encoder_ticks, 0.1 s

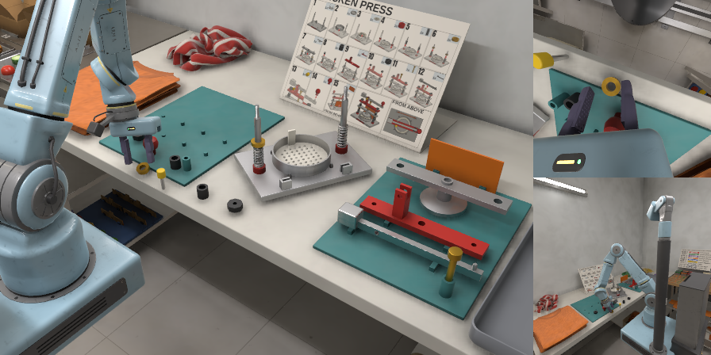R joints -12 35 20 128 -42 49 16, 364 129 885, -22 -29 -93, -48 86 -15, 42. Torso joints 533. Base. Camera -251 -755 1580, 63 51 -59, 62 -78 -2
1908,2450,2272,3509,1571,2610,2226,42,533,0,0,2048

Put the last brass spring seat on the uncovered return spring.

1908,2470,2263,3509,1567,2585,2237,42,533,0,0,2048
